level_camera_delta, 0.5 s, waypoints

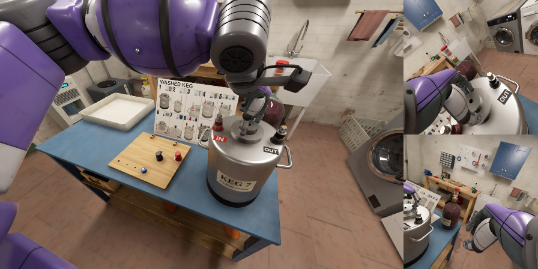R 405 130 138, -25 93 26, 21 -21 95, 20, tips 15 29 125, 24 64 125, 6 64 125, -10 40 66. L 127 220 280, 1 100 0, -63 0 -78, 54, tips 15 -12 124, 24 -80 125, 6 -81 125, -10 -40 66. Base. Head 18 43. Camera 522, 0 68 74, 100 0 0

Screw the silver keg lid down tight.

R500500500500500500499t500500500i500500500m500500500r500500500 L502500500499372501499t500500500i500499500m500500500r500500500 B500500500
